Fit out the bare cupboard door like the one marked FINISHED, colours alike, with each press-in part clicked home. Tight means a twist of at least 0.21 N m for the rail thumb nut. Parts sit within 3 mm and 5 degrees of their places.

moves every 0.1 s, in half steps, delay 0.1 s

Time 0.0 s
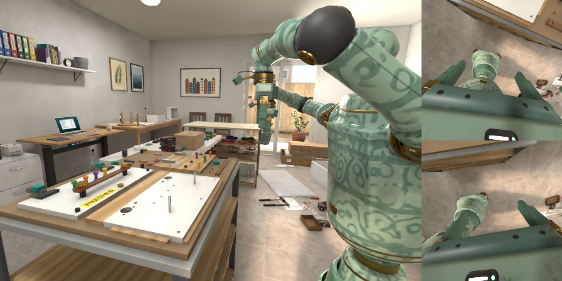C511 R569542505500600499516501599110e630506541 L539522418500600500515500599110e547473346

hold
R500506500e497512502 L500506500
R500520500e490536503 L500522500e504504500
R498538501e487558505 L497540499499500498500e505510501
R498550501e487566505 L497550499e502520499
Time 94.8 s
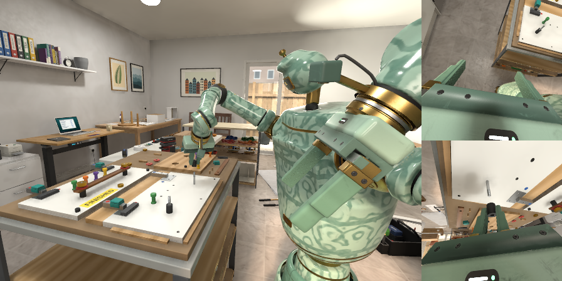C511 R483565444482586548406500465018e506495486 L525534313444581515526500597110e604536277

hold
hold
R503508498
R505516497
R503514498
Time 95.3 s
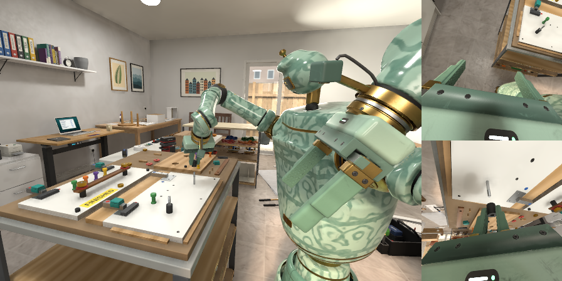C511 R484566443482586548406500465018e505495486 L525534313444581515526500597110e604536277

hold
hold
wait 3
R503500501
hold
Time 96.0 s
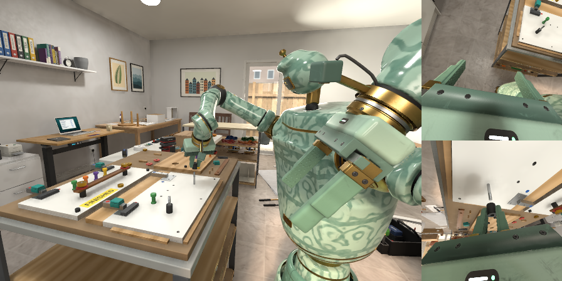C511 R484567443482586548406500465018e505496486 L525534313444581515526500597110e604536277

hold
hold
R498508501
R498516501
R498518501
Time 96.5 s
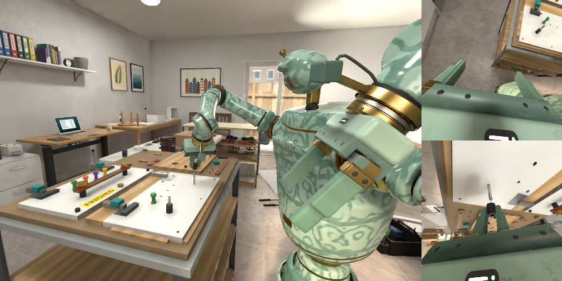C511 R484568443482586548406500465018e505497486 L525534313444581515526500597110e604536277

R500518500
R502524499
R502530499
R500528500
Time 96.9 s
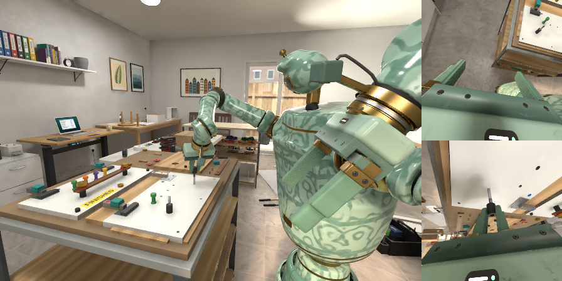C511 R484573443482586548406500465018e503500485 L525534313444581515526500597110e604536277

R501520502
R503510501
hold
hold
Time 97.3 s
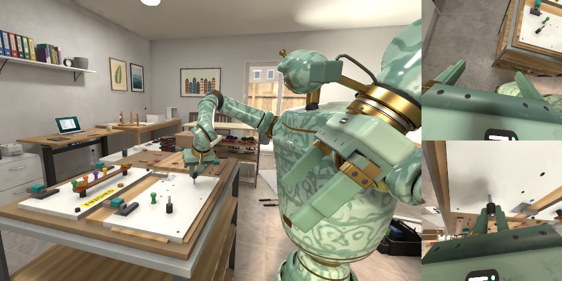C511 R484577443482586548406500465018e502503485 L525534313444581515526500597110e604536277

hold
R500510500
R500522500
R501528502
R501526502
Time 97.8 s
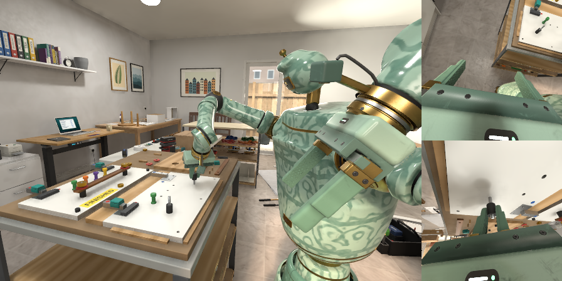C511 R484580443482586548406500465018e501504485 L525534313444581515526500597110e604536277

R500520500
R500512500
hold
R503500501
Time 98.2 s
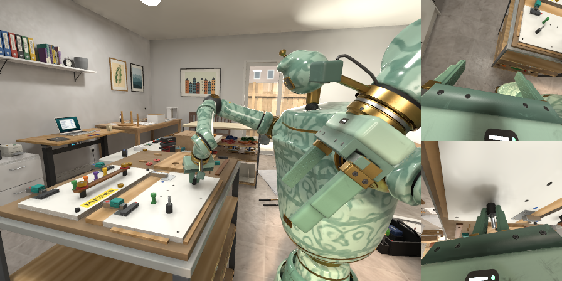C511 R484584443482586548406500465018e500507484 L525534313444581515526500597110e604536277

hold
hold
R500500500502500499513
hold
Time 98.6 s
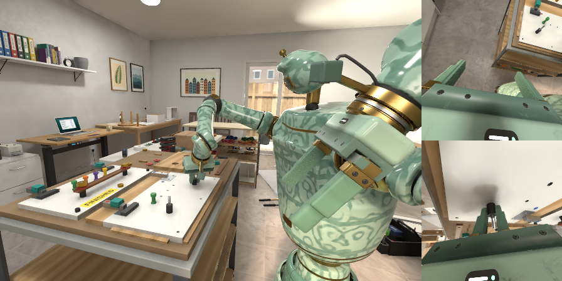C511 R484584443482586548406500465018e500507484 L525534313444581515526500597110e604536277

hold
hold
R501494502
R501470502
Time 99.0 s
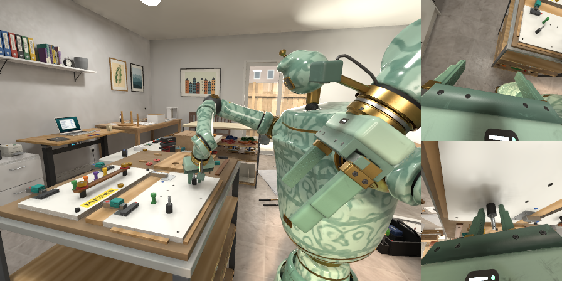C511 R484584443483586549406501465031e500507484 L525534313444581515526500597110e604536277

R501438502497500499500
R503412505492504498500e526450533
R505404516485508495500
R504426546480510493500
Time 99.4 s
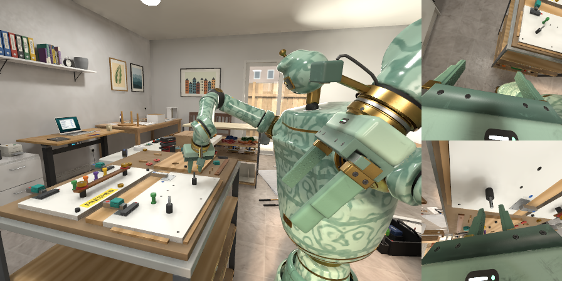C511 R484570444484588545406500466031e503500487 L525534313444581515526500597110e604536277

R504458576474512492503
R505496596473514493500
R504520604473514493500
R503530605473514493500
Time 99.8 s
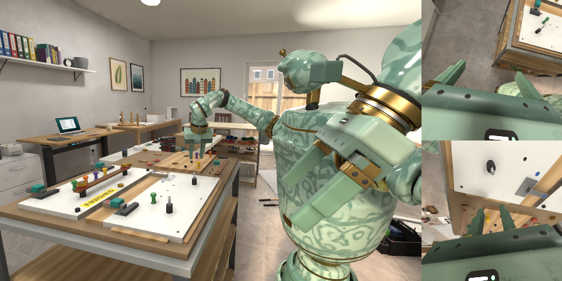C511 R484563460492595530403500475034e512499509 L525534313444581516526500597110e604536277

R503532605471514494500
R504532604471514494500
R505530601472514495500
R502526584477512497500
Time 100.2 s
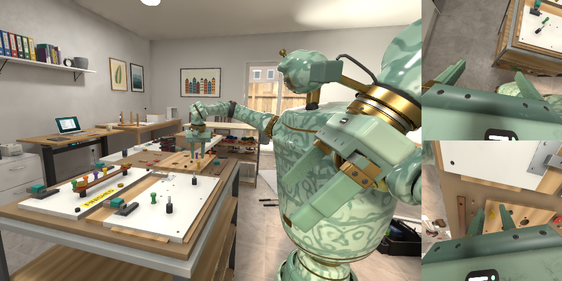C511 R484570482499600509401500485034e527514534 L525534313444581516526500597110e605536277

R503520565483510498500
R500510537
R500504512497502499500
R500500500500500500500
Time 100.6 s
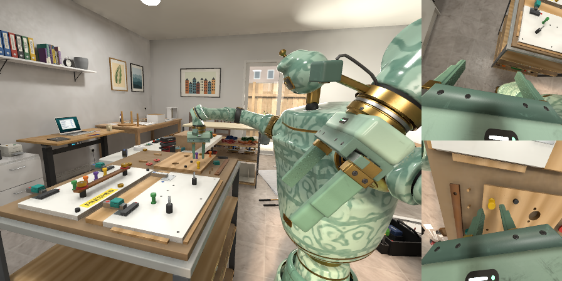C511 R483573494500600499400500490034e539522543 L525534313444581515526500597110e604536277

hold
R500500500
R501516497
R502534496
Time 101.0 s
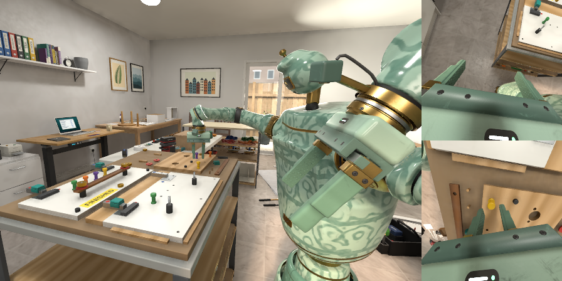C511 R483574494500600499400500490034e539523543 L525534313444581515526500597110e604536277

R502544499
R501540502
R500526500
R502512499
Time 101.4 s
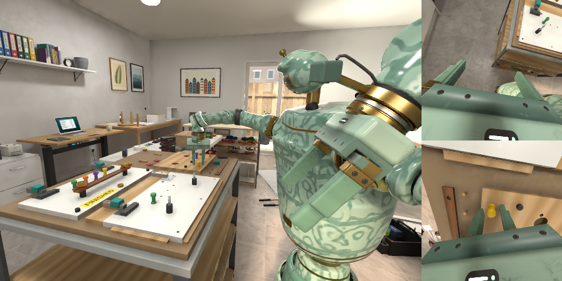C511 R483582494500600499400500490034e538525543 L525534313444581515526500597110e604536277

R502504499
hold
hold
R500500500500500500466
hold
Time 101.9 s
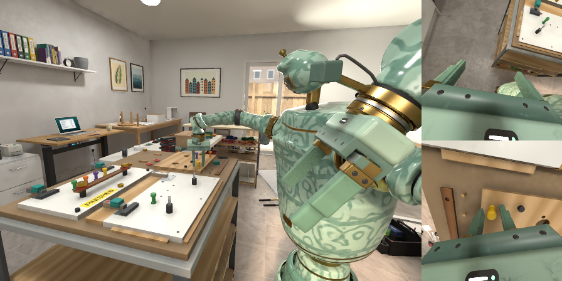C511 R483583494500600499400500490034e538526543 L525534313444581515526500597110e604536277

hold
hold
hold
hold
R502472499
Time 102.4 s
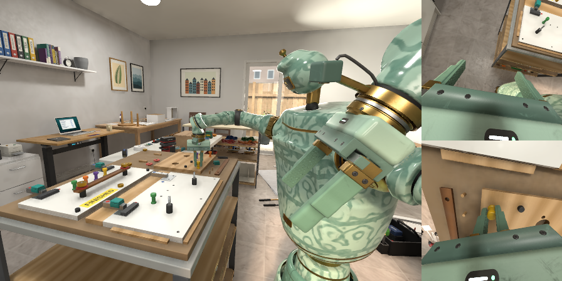C511 R483583494500600499400500490016e538526543 L525534313444581515526500597110e604536277

R500448496
R491440475
R481452451
R470474423
